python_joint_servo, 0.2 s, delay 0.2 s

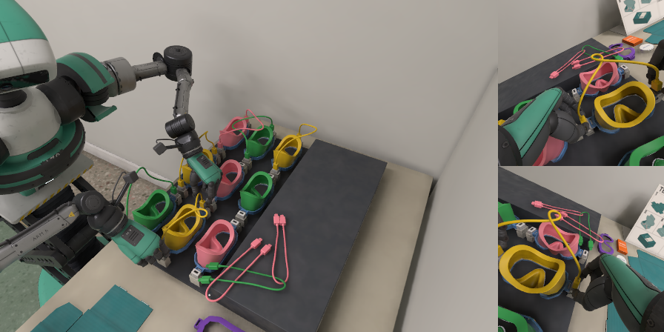R joints 94 43 -92 125 45 -73 98, 478 -16 3, -1 28 -96, 100 -7 -3, 7, tips 16 31 123, 17 63 125, 7 45 63, -10 43 56, -22 42 51. L joints 88 75 -84 131 55 -56 70, 482 169 12, 0 -27 -96, -100 2 0, 4, tips 15 -33 124, 16 -59 125, 7 -45 63, -10 -42 56, -22 -41 51. Torso joints 175. Base. Camera 913 -329 740, -36 64 -67, 87 49 0
right.servo_j([1.636, 0.744, -1.598, 2.178, 0.782, -1.280, 1.715])
right.gripper.move(0.007)
right.move_thumb(0.016, 0.031, 0.123)
right.move_index(0.017, 0.063, 0.125)
right.move_middle(0.007, 0.045, 0.063)
right.move_ring(-0.010, 0.043, 0.056)
right.move_little(-0.022, 0.042, 0.051)
left.servo_j([1.527, 1.304, -1.465, 2.290, 0.954, -0.969, 1.226])
left.gripper.move(0.004)
left.move_thumb(0.015, -0.033, 0.124)
left.move_index(0.016, -0.059, 0.125)
left.move_middle(0.007, -0.045, 0.063)
left.move_ring(-0.010, -0.042, 0.056)
left.move_little(-0.022, -0.041, 0.051)
torso.move(0.175)
base.move(0.000, 0.000, 0.000)

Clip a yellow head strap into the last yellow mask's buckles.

right.servo_j([1.647, 0.757, -1.588, 2.187, 0.781, -1.251, 1.667])
right.gripper.move(0.010)
right.move_thumb(0.016, 0.029, 0.124)
right.move_index(0.016, 0.064, 0.125)
right.move_middle(0.007, 0.043, 0.071)
right.move_ring(-0.010, 0.041, 0.062)
right.move_little(-0.022, 0.040, 0.055)
left.gripper.move(0.000)
left.move_thumb(0.016, -0.044, 0.121)
left.move_index(0.018, -0.048, 0.121)
left.move_ring(-0.010, -0.041, 0.057)
left.move_little(-0.021, -0.041, 0.052)
